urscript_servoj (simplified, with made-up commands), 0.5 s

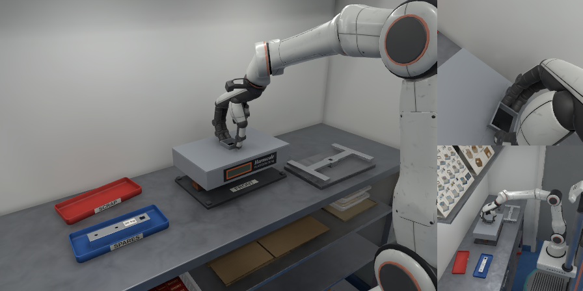R joints 2 6 100 0 44 -29, 671 27 146, 0 0 -100, 99 16 0, 44, tips 21 34 176, 34 99 178, 9 99 178, -14 60 80, -31 59 72. Torso joints 368. Base. Camera -151 450 531, 83 -38 -40, -43 -90 -3
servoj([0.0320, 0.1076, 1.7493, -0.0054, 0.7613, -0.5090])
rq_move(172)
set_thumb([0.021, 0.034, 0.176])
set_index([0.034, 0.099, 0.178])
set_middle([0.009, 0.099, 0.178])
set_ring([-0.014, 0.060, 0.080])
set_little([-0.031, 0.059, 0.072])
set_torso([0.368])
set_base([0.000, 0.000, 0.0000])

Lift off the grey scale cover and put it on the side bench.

servoj([0.0944, 0.1323, 1.5999, -0.0268, 0.9242, -0.6071])
rq_move(200)
set_thumb([0.024, 0.058, 0.170])
set_index([0.033, 0.087, 0.175])
set_middle([0.009, 0.086, 0.174])
set_ring([-0.014, 0.061, 0.079])
set_little([-0.030, 0.059, 0.072])
